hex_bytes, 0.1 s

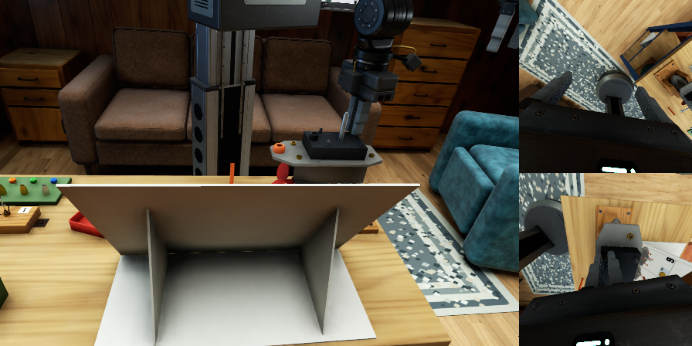R 216 271 625, 0 100 -1, 40 -1 -92, 9. L 565 116 796, 0 100 0, -80 0 -61, 110. Base. Camera 484, 4 54 84, 100 -8 0

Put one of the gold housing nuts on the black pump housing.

7FF810800814810AA6FFF800800800800800800000800800800
